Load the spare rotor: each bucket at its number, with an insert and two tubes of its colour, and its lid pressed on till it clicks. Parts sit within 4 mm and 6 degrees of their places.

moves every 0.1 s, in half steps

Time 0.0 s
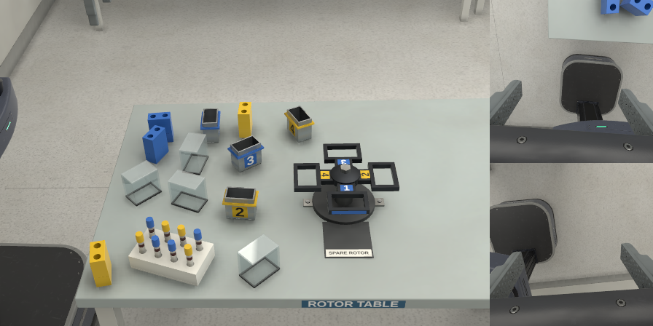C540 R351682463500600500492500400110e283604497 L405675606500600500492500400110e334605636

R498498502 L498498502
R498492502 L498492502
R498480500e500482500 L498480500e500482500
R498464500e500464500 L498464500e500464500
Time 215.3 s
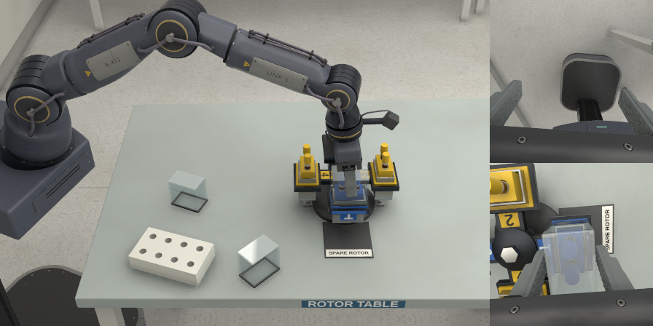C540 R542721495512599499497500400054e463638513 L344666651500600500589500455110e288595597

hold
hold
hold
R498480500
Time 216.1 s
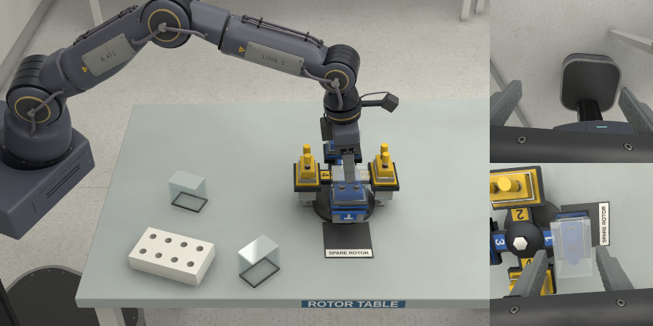C540 R541710496512599499495500400054e460633514 L344666651500600500589500455110e288595597

R439470515500508502500
R416492522499510504500
R401504527501514504500
R392512530501516504500
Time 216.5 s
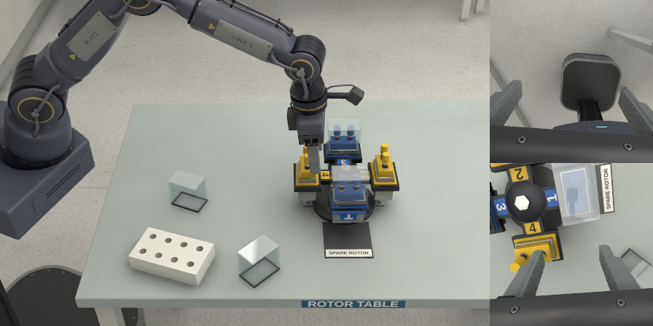C540 R523709501510599498487500401062e450618517 L344666651500600500589500455110e288595597

R390514530501514506500
R392516530501514506500
R392518530501514506500
R394520530501514504500
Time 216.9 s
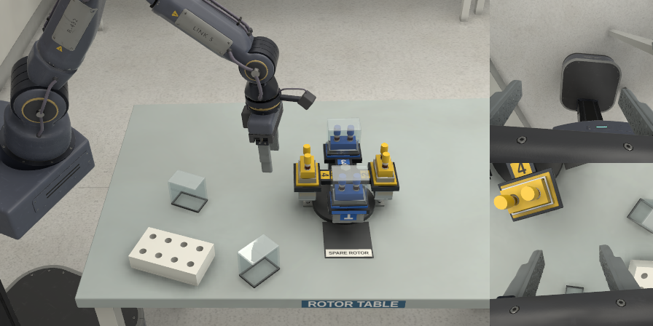C540 R500713507506600498476500403062e437606518 L344666651500600500589500455110e288595597

R397524529501514504500
R397528529501514506500
R395534528501514506500
R398536529501514504500
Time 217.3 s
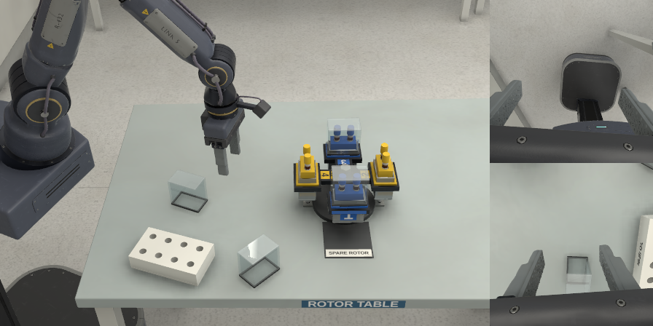C540 R478720514503600498466499406062e428601517 L344666651500600500589500455110e288595597

R400538529501514504500
R407536526501514504500
R411536525501512504500
R431528518502508502500
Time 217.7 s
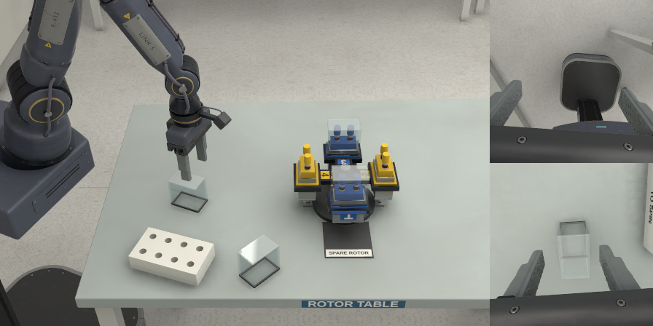C540 R459728519500600499457499409062e425599516 L344666651500600500589500455110e288595597

R454520511502506502500
R477508505
R492502501
hold
hold
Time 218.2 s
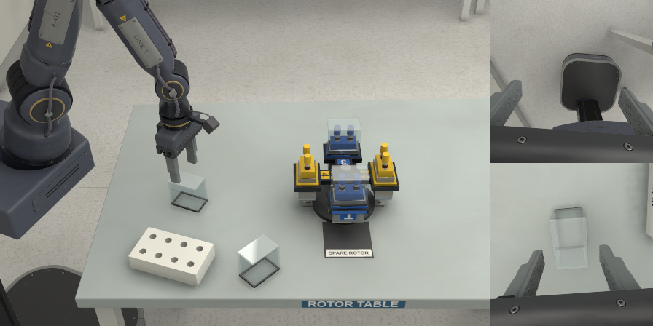C540 R455730521500600499456499410062e425599517 L344666651500600500589500455110e288595597

hold
hold
R500500500
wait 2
R498498498
hold
R498500498
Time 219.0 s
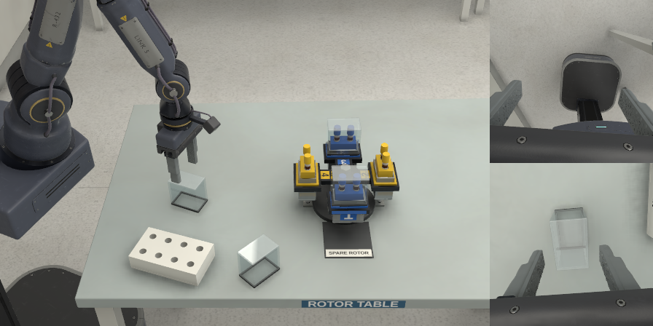C540 R455730521500600499456499410062e425599517 L344666651500600500589500455110e288595597

R498512498
R500524500
R500532500502502498500
R498534500
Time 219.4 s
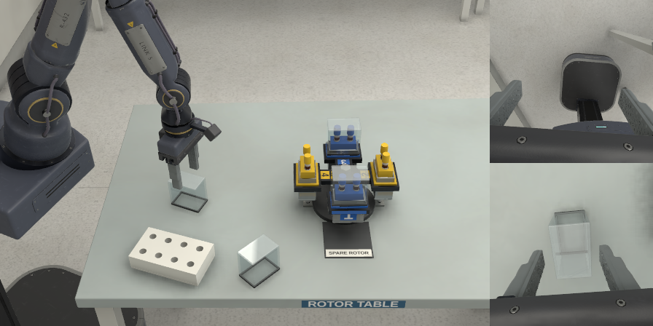C540 R456735521500600500455500411062e430602519 L344666651500600500589500455110e288595597

R498534500500500500500
R498534500
R498530498
R498524498
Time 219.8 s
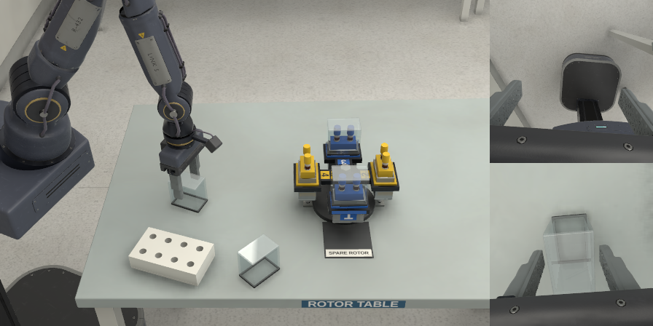C540 R456742521500600500455500411062e438607521 L344666651500600500589500455110e288595597

R498514498
hold
hold
R498498500500500498472
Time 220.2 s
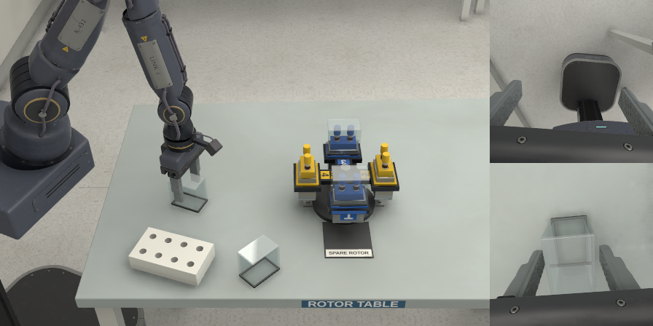C540 R456744521500600500455500411062e440608521 L344666651500600500589500455110e288595597

hold
R498498500500500500500
hold
hold
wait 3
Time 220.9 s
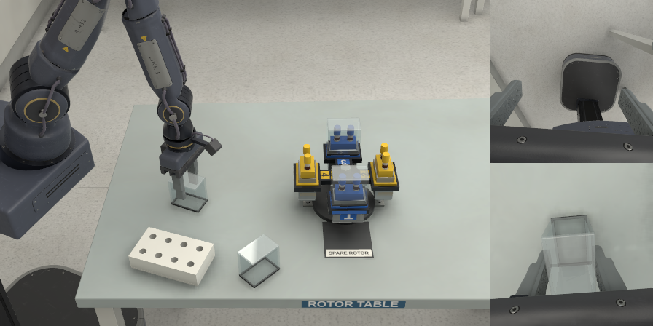C540 R456744521500600500455500411045e440608521 L344666651500600500589500455110e288595597

R500484498
R506472499500504500500
R518464499500510500500
R535464495500518500500
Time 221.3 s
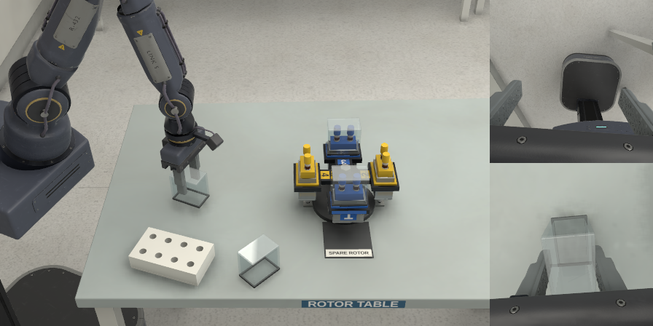C540 R458739521500600500452500412045e436605521 L344666651500600500589500455110e288595597

R554456494500528500500e479486493
R566448494500534500500e481488493
R570444492500536500500e486492500
R574444495500536500500e491496503
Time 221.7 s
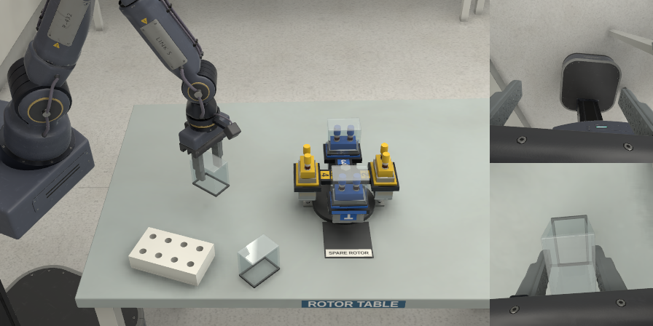C540 R471729520500600500433500426045e432602520 L344666651500600500589500455110e288595597

R574446495500536500500
R574446493500538500500
R574446493500538500500
R572448493498536500500
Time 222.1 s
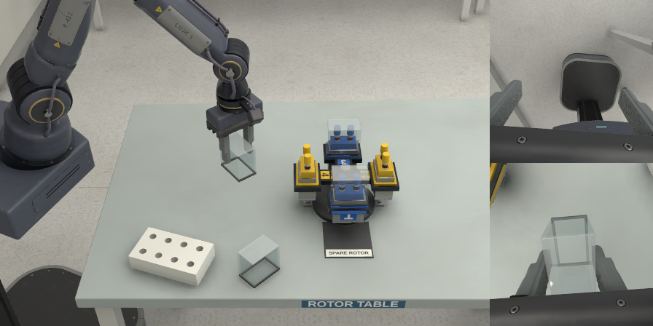C540 R487717519499600500415499447045e432603521 L344666651500600500589500455110e288595597

R572448493498536498500
R572448495500536498500
R572448495500536500500
R570450494500536500500
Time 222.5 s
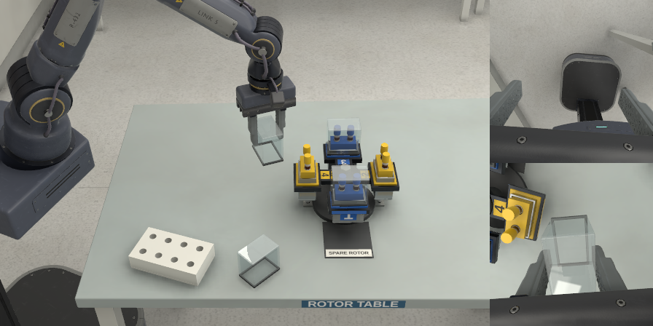C540 R503706517499600499404499472045e437606525 L344666651500600500589500455110e288595597

R566462494500534498500
R562478493500532498500
R555496494500528500500
R551510496500526500500
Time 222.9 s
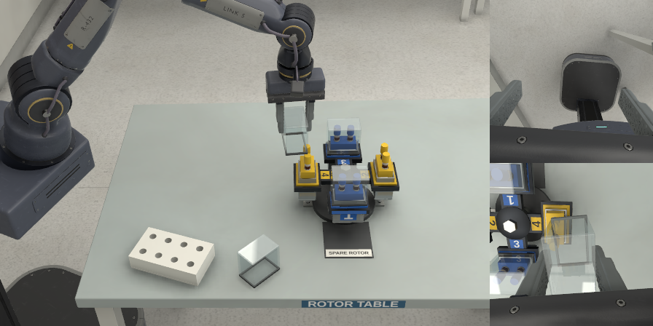C540 R517701516499600500400499496045e446614528 L344666651500600500589500455110e288595597

R533528497500518498500
R515540496500510498500
R502542498
R500538500
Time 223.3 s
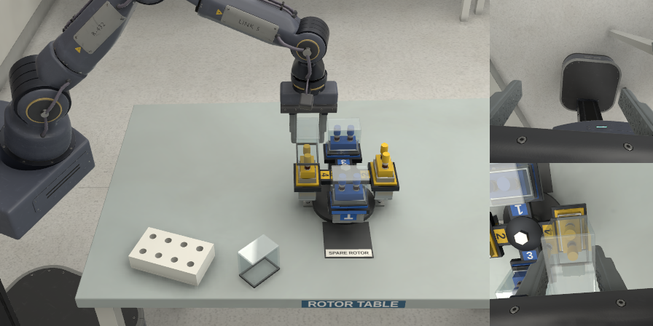C540 R522709516499600500400499505045e452620529 L344666651500600500589500455110e288595597

R498522500
hold
hold
R496498499
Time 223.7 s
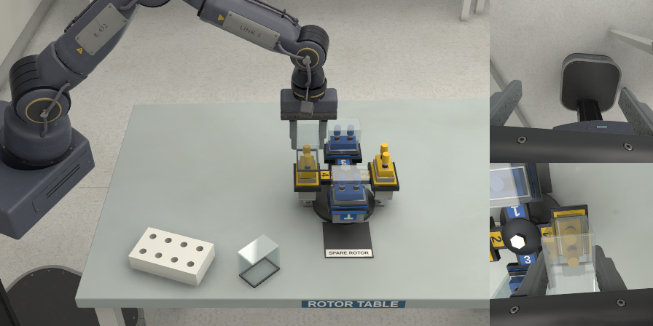C540 R522712516499600500400499505045e452621529 L344666651500600500589500455110e288595597

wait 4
R498496500
hold
R496496499
R496496499
hold
hold
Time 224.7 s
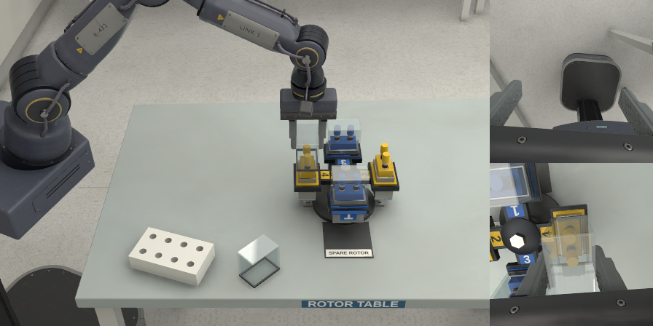C540 R522712516499600500400499504045e452621529 L344666651500600500589500455110e288595597

R498504500
R498510500
R498516500
R498516500
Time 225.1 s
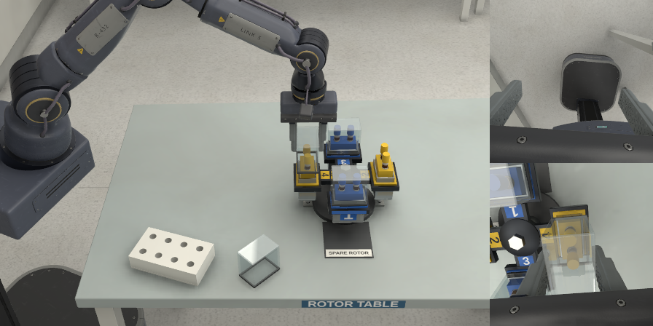C540 R522715516499600500400499504045e453622530 L344666651500600500589500455110e288595597

R498516500
R498516500
R498512498
R496510497
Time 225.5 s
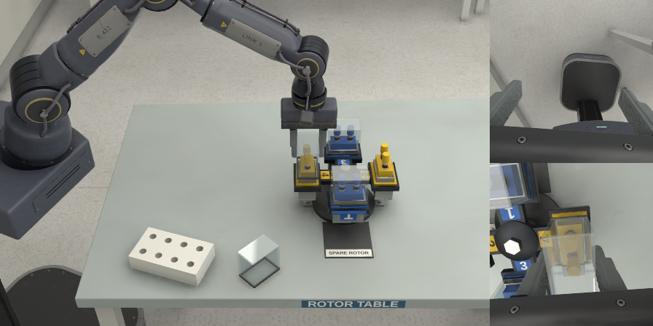C540 R523718516499600500400499504045e454623530 L344666651500600500589500455110e288595597

R496504499
hold
hold
hold
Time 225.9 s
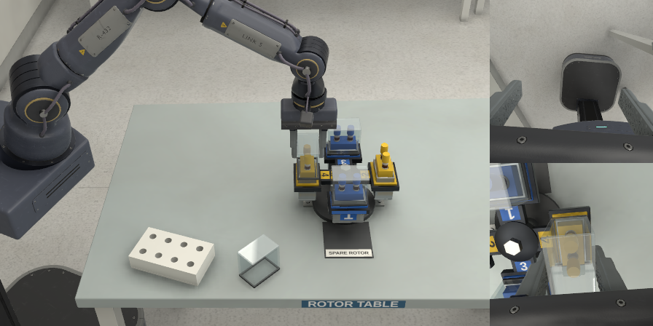C540 R523718516500600500400500504045e454623530 L344666651500600500589500455110e288595597

hold
hold
R496498499
R496492499
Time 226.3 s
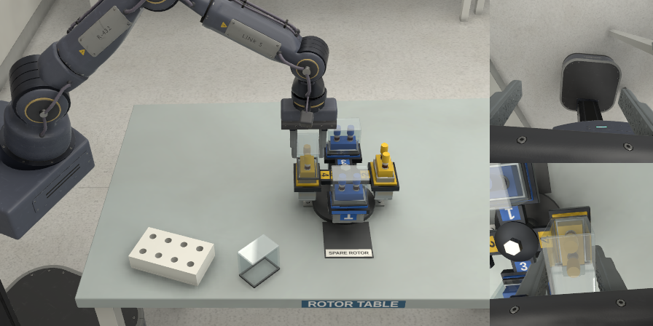C540 R522718516499600500400499504045e454623530 L344666651500600500589500455110e288595597

R496490499
R496494499
R496500499
R498504500
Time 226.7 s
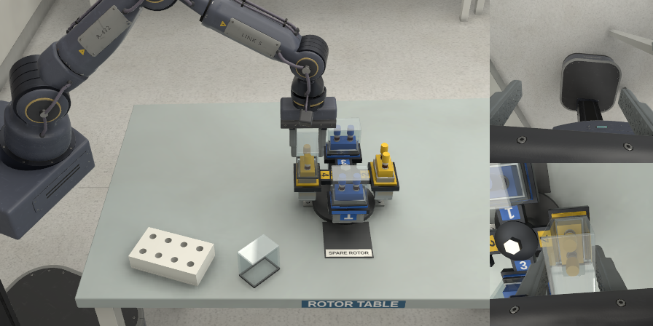C540 R522718516499600500400499504045e454623530 L344666651500600500589500455110e288595597

R498506498
R498504498
hold
hold
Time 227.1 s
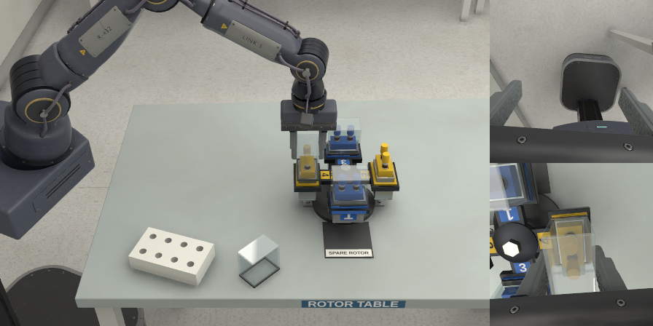C540 R522719516499600500400499504045e455624530 L344666651500600500589500455110e288595597

R496498499
hold
R498498500
R498504500
R498512500
R496518499
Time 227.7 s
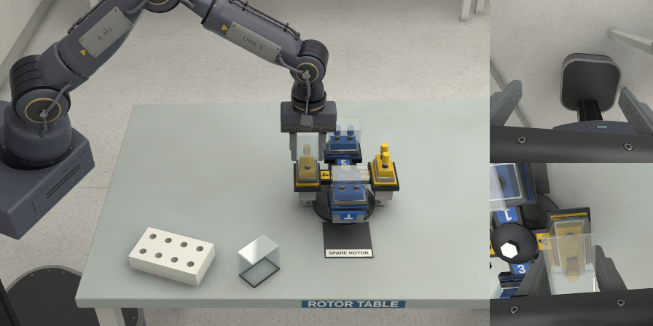C540 R522721516499600500400499504045e455624530 L344666651500600500589500455110e288595597

R498518500
R498524500
R498528500
R498530500
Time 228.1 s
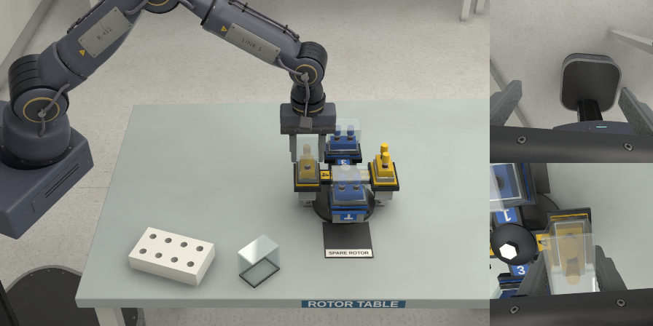C540 R522721516500600500400500505045e456625530 L343666651500600500589500455110e288595597

R498528500
R498520500
R496512499
R496506499
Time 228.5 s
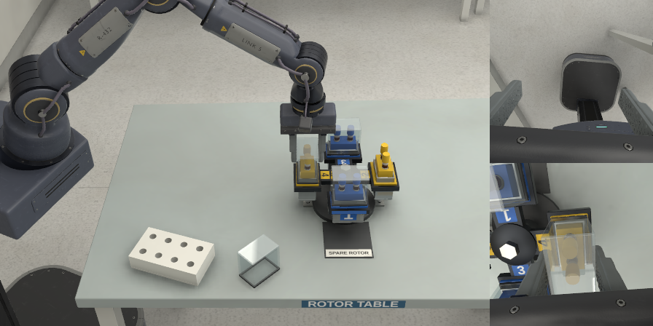C540 R522721516500600500400500505045e455625530 L343666651500600500589500455110e288595597

R498500500
hold
hold
hold
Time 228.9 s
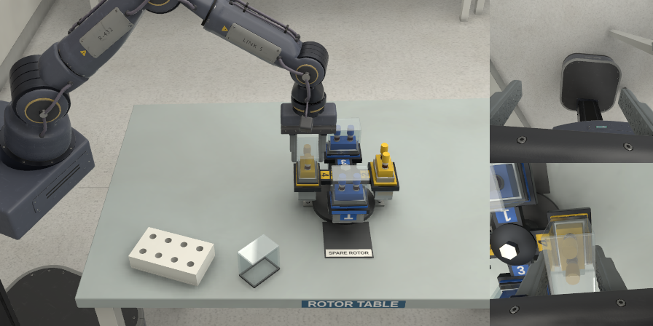C540 R522721516500600500400500505045e455625530 L344666651500600500589500455110e288595597

hold
R496500499500500500510
R496500499500500500509
hold
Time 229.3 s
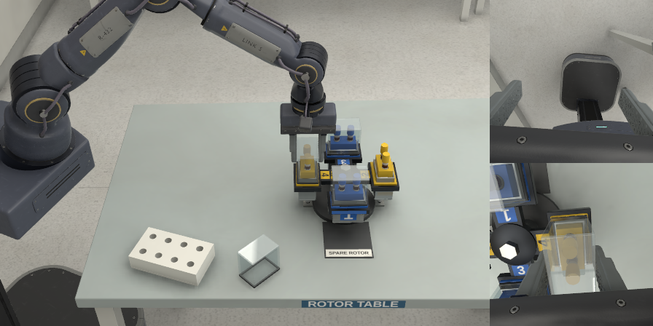C540 R522721516500600500400500505045e455624530 L344666651500600500589500455110e288595597

hold
hold
hold
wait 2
R498482498
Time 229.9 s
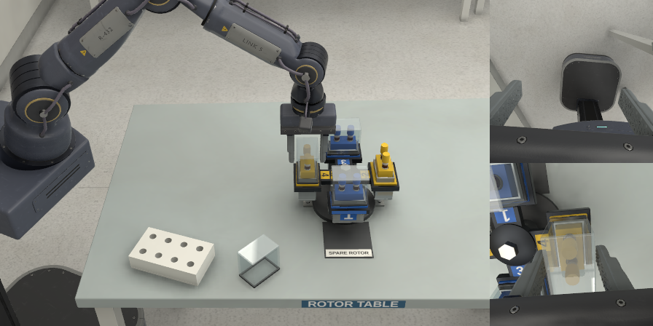C540 R522721516499600500400499505054e455625530 L344666651500600500589500455110e288595597

R498464498
R496446497
R493440493498498500534
R487450480496492499500
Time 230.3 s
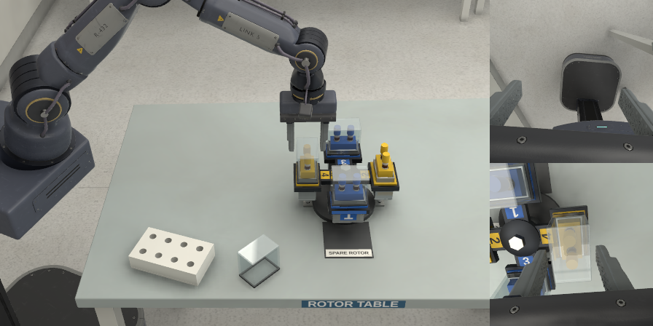C540 R522712516500600499400500504054e452620530 L344666651500600500589500455110e288595597

R477470464494484501500
R468486447490476500500
R464492434488472498500
R465498438490474498500
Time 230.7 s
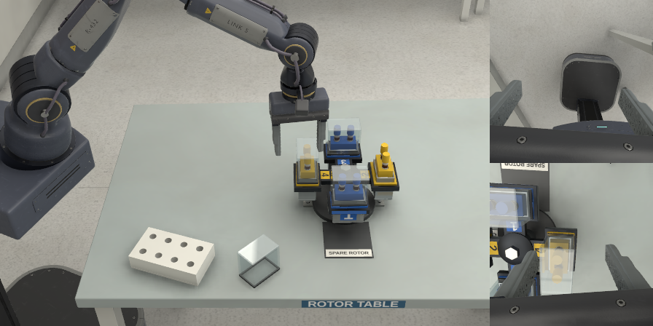C540 R516708505501600493401500488082e447615526 L344666651500600500589500455110e288595597

R468506447490478498500
R468520445490476498500
R465532436488472498500
R460540429486470496500
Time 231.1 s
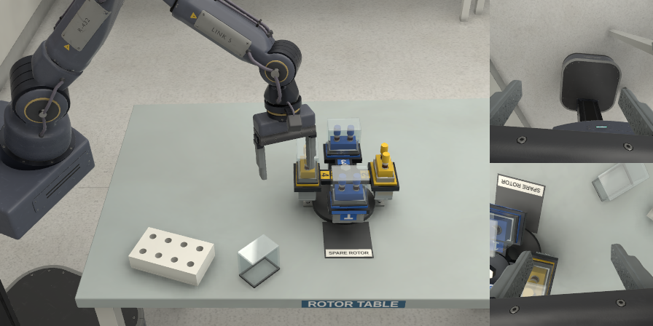C540 R510712493504599485405499469088e444612523 L344666651500600500589500455110e288595597

R458542427487468494500
R457544423487466494500
R459542425489468494500
R460542429489468492500
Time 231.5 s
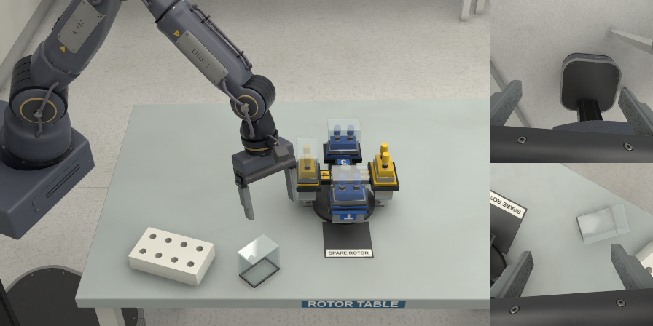C540 R501722477512597478415499448088e444612517 L344666651500600500589500455110e288595597

R464538434489470492500
R473528451493478495500
R481518467497486495500
R491508482
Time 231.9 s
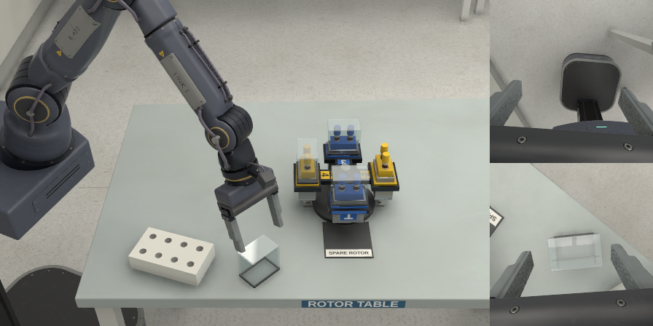C540 R496729466521595476425499434088e443613510 L344666651500600500589500455110e288595597

R495500493498498498500
hold
hold
R498512500
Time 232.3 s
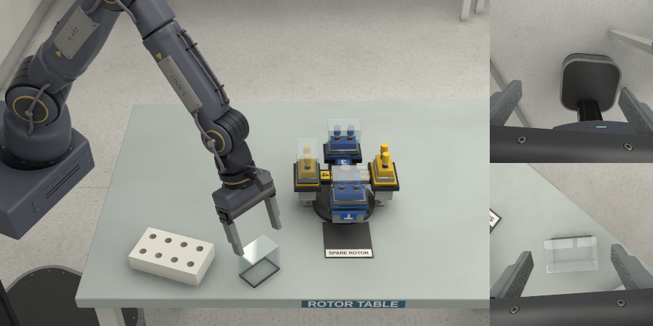C540 R495729465522594475426500433088e443613510 L344666651500600500589500455110e288595597

R500524500
R500534500
R498534500
R498534500
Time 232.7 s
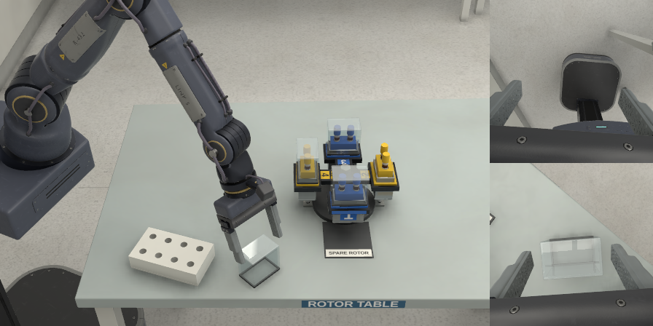C540 R496735465522594475426499433088e447616509 L344666651500600500589500455110e288595597

R498532500
R498530500
R498526500
R498514500
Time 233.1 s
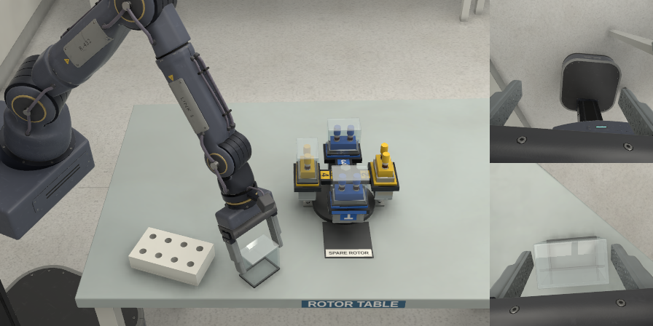C540 R496742466522594475426500433088e451621507 L344666651500600500589500455110e288595597

R496504499
hold
R496498499502500500472
hold
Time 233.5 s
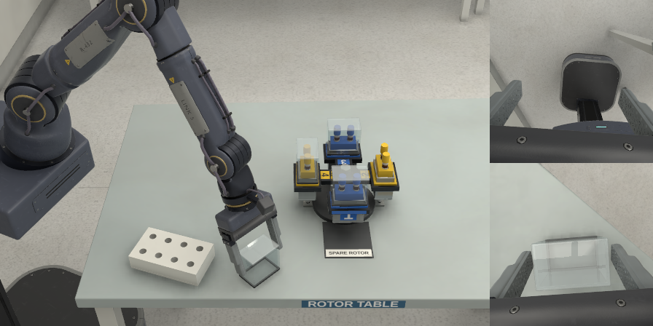C540 R496743466521595476426500433088e451621507 L344666651500600500589500455110e288595597

hold
hold
hold
hold
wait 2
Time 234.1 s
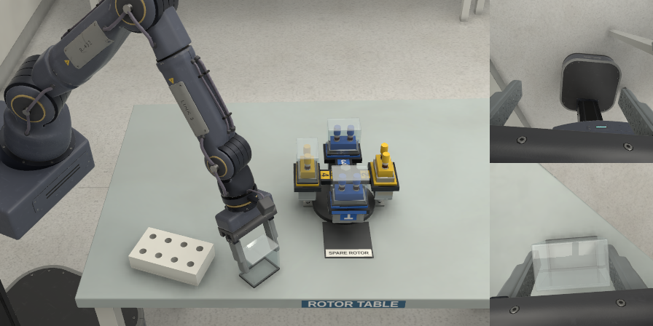C540 R496743466521595476426500433071e451621506 L344666651500600500589500455110e288595597

R502482502
R507462505500498500500
R522440515500492500500
R537424526500486500500
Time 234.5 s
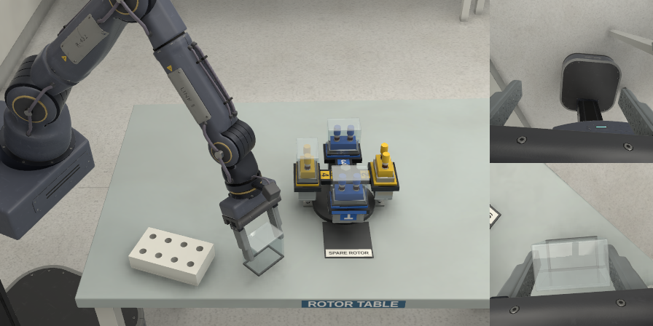C540 R499734468522595477428500430071e448617509 L344666651500600500589500455110e288595597

R548414534498484500500
R551412536498482500500
R553408538500482500500
R551410536500482500500
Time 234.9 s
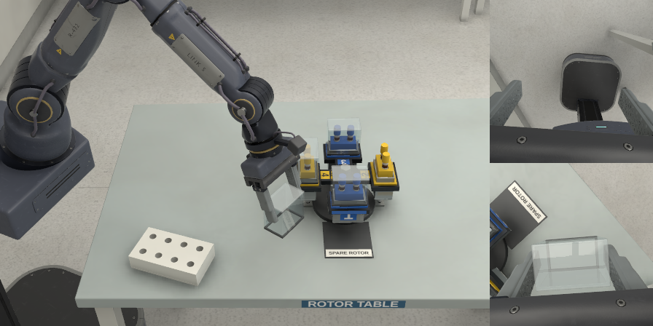C540 R510715476525595480438499422071e442611513 L344666651500600500589500455110e288595597

R551410536500482500500
R551414536500482500500
R546430533500484500500
R542452531500486500500
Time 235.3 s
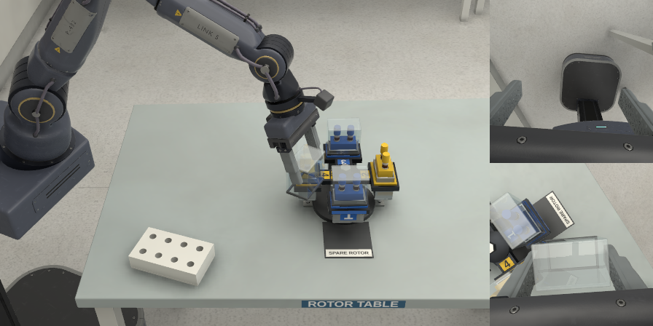C540 R521699484527595482448499414071e439608515 L344666651500600500589500455110e288595597

R553474538502482498500
R565492548502476498500
R577500554500474500500e546540503
R588498562500470500500
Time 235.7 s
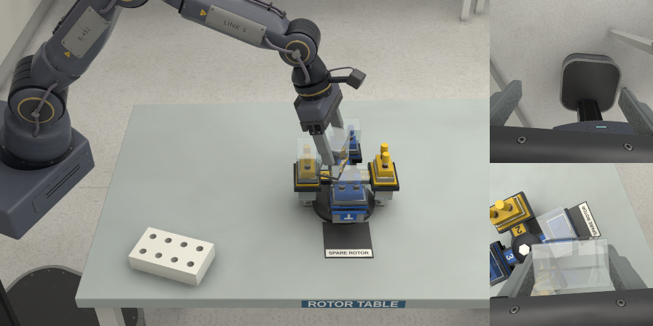C540 R537697495529595488464499407071e446614516 L344666651500600500589500455110e288595597

R588498562500470498500
R585498564500470498500
R582498561500472498500
R573500554500474498500
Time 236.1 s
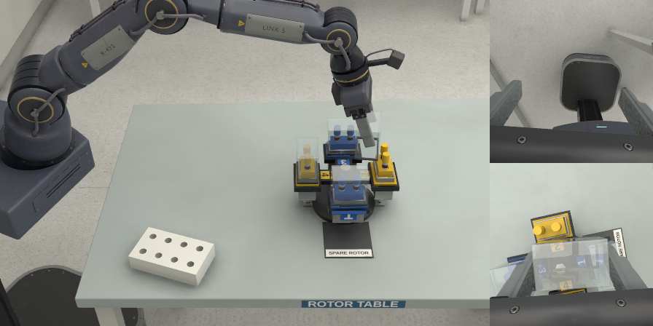C540 R555698508531595495485499401071e458628518 L344666651500600500589500455110e288595597

R560512542500480498500
R546528531500484498500
R529548521500490498500
R515558510500494498500
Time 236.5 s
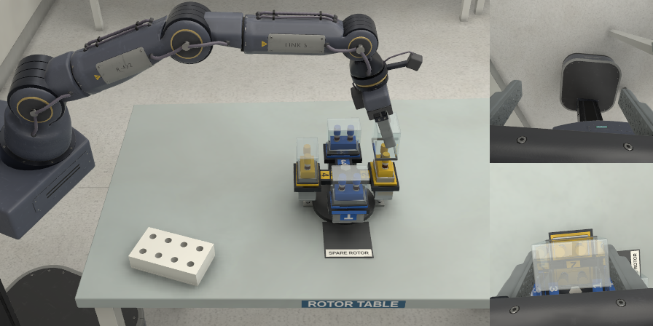C540 R564706514532595498495499400071e466645520 L344666651500600500589500455110e288595597

R503552505
R498540500
R496522499
hold
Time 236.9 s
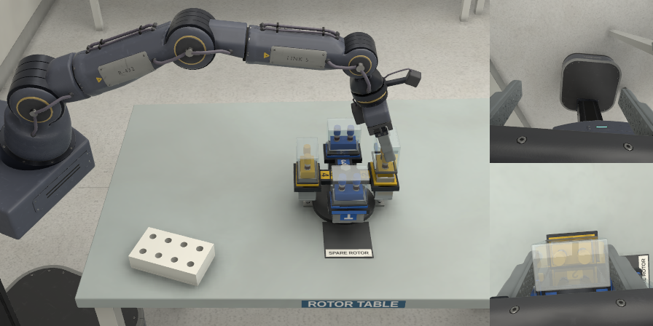C540 R564714515532595498496499400071e468648520 L344666651500600500589500455110e288595597

hold
hold
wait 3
R498502500
R498508498502500500500
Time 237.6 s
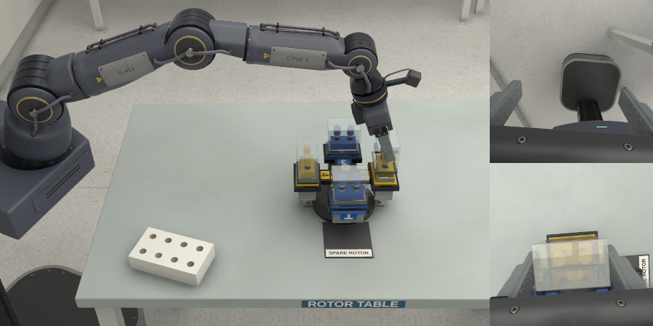C540 R564714515532595498496500400071e468648520 L344666651500600500589500455110e288595597

R498514498
R498514500
R498512502
R496510499
